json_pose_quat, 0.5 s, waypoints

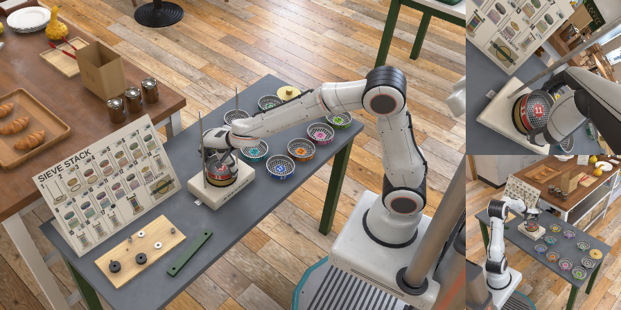R 644 89 106, -3 -17 -99, 98 -20 0, 99, tips 21 7 177, 34 127 178, 9 127 178, -14 60 80, -31 60 72. Base. Camera 7 1006 1303, 38 -59 -72, -84 -54 0
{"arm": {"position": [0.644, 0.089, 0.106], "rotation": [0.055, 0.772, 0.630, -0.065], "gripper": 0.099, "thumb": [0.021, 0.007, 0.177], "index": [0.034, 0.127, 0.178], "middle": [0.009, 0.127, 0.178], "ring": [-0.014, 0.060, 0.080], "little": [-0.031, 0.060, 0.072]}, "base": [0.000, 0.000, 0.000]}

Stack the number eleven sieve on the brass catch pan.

{"arm": {"position": [0.644, 0.089, 0.102], "gripper": 0.084, "thumb": [0.021, 0.011, 0.177], "index": [0.034, 0.125, 0.178], "middle": [0.009, 0.125, 0.178], "ring": [-0.014, 0.061, 0.080]}}
